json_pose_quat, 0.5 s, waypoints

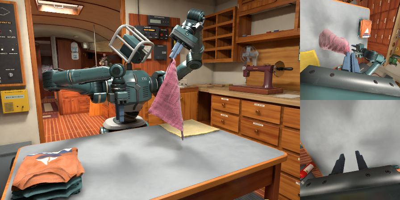R 422 -188 940, 1 0 -100, 100 2 1, 34. L 515 29 1204, 2 -58 -82, -26 -79 55, 2. Base. Camera 1293 -437 1165, -90 41 -16, 42 91 -2
{"right": {"position": [0.422, -0.188, 0.940], "rotation": [0.004, 0.701, 0.713, 0.001], "gripper": 0.034}, "left": {"position": [0.515, 0.029, 1.204], "rotation": [0.298, 0.945, -0.122, 0.050], "gripper": 0.002}, "base": [0.000, 0.000, 0.000]}

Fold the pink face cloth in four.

{"right": {"position": [0.438, -0.174, 0.949], "rotation": [-0.064, 0.721, 0.681, 0.107], "gripper": 0.037}, "left": {"position": [0.515, 0.029, 1.205], "gripper": 0.004}}
